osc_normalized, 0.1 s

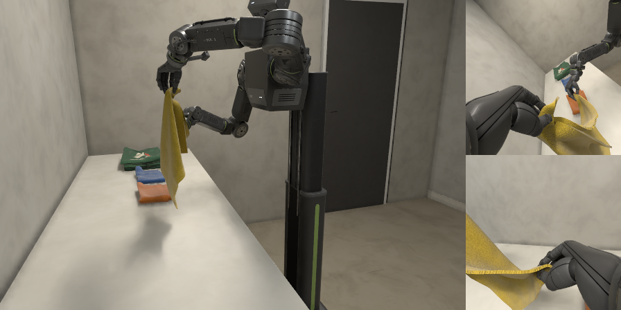R 464 -77 1099, 8 73 -68, 100 -7 4, 0, tips 13 41 101, 18 50 106, 3 46 104, -10 42 103, -23 44 92. L 475 137 1323, 7 -19 -98, -30 93 -21, 0, tips 18 -40 101, 18 -53 106, 2 -47 104, -11 -43 102, -23 -45 91. Base. Camera 592 1246 1372, -27 -93 -24, -96 28 -2

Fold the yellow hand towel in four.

[-0.018, -0.016, 0.024, -0.070, -0.007, 0.022, 1.00, 0.000, 0.000, 0.000, 0.000, 0.000, 0.000, 0.000, 0.000, 0.000, 0.000, 0.000, 0.000, 0.000, 0.000, 0.000, -0.022, 0.051, -0.062, 0.022, 0.006, -0.054, 1.00, 0.000, 0.000, 0.000, 0.000, 0.000, 0.000, 0.000, 0.000, 0.000, 0.000, 0.000, 0.000, 0.000, 0.000, 0.000, 0.000, 0.000, 0.000]
